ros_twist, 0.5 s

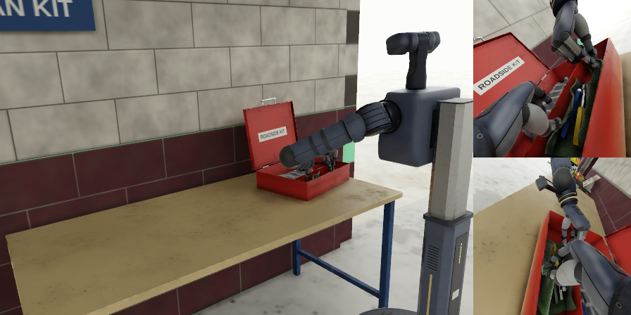R 553 -106 114, -10 1 -99, 6 100 1, 0, tips 15 41 125, 22 55 126, 7 45 63, -10 43 56, -22 42 51. L 608 21 88, 37 -30 -88, -67 56 -48, 12, tips 15 -27 125, 15 -66 126, 7 -43 74, -9 -40 66, -21 -39 60. Base. Camera -775 1375 697, 80 -54 -25, -56 -82 -4

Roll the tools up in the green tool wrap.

right_twist: {linear: {x: 0.000, y: 0.000, z: 0.000}, angular: {x: 0.00, y: 0.00, z: 0.00}}
right_gripper: {position: 0.000}
right_thumb: {thumb_x: 0.000, thumb_y: 0.000, thumb_z: 0.000}
right_index: {index_x: 0.000, index_y: 0.000, index_z: 0.000}
right_middle: {middle_x: 0.000, middle_y: 0.000, middle_z: 0.000}
right_ring: {ring_x: 0.000, ring_y: 0.000, ring_z: 0.000}
right_little: {little_x: 0.000, little_y: 0.000, little_z: 0.000}
left_twist: {linear: {x: 0.007, y: 0.001, z: -0.024}, angular: {x: 0.00, y: 0.00, z: -0.02}}
left_gripper: {position: 0.012}
left_thumb: {thumb_x: 0.000, thumb_y: 0.000, thumb_z: 0.000}
left_index: {index_x: 0.000, index_y: 0.000, index_z: 0.000}
left_middle: {middle_x: 0.000, middle_y: 0.000, middle_z: 0.000}
left_ring: {ring_x: 0.000, ring_y: 0.000, ring_z: 0.000}
left_little: {little_x: 0.000, little_y: 0.000, little_z: 0.000}
cmd_vel: {linear: {x: 0.000, y: 0.000}, angular: {z: 0.000}}
